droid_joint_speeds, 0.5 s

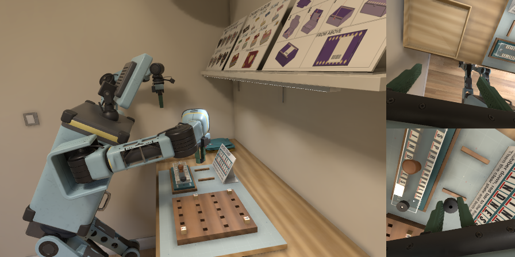R joints 130 11 -90 86 99 -93 -52, 506 0 124, 0 0 -100, 79 61 0, 26. L joints 37 134 16 104 139 -98 21, 358 394 352, 0 0 -100, 0 -100 0, 110. Torso joints 366. Base. Camera 326 -1093 554, 14 96 -24, 98 -16 -8

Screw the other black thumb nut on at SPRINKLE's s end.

[-0.01, -0.45, 0.06, 0.03, 0.01, 0.03, -0.18, 0.83, 0.00, 0.00, 0.00, 0.00, 0.00, 0.00, 0.00, 0.00, 0.001, 0.000, 0.000, 0.000]
